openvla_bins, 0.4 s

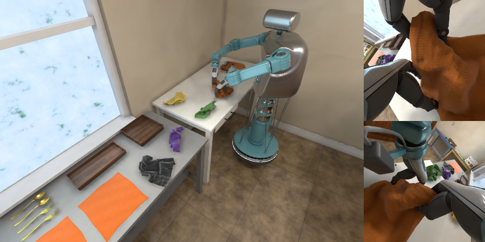R 293 -342 1687, 8 69 71, -32 70 -64, 2, tips 17 40 123, 21 57 126, 6 57 125. L 347 -239 1666, 18 72 67, 93 -35 13, 74, tips 15 -2 124, 21 -91 126, 4 -92 125. Base. Camera 1759, -4 -76 -65

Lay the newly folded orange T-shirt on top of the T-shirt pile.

128 128 128 128 128 128 0 128 128 128 128 128 128 128 128 128 129 135 135 134 139 115 198 128 128 128 128 128 128 128 128 128 128 128 128
